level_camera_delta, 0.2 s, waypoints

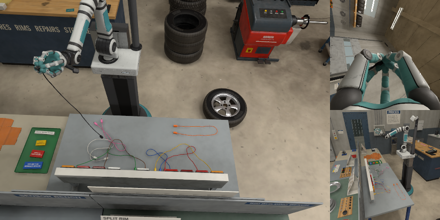R -491 685 648, -17 -56 -81, -49 -67 56, 5, tips 0 -16 144, 7 -6 139, 5 4 139, -4 8 140, -14 3 142. Base. Camera 2393, 3 84 54, 100 -4 0

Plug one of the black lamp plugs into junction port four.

R500500500500500500499t500522485i482510484m488486485r512481482l528499479 B500500500
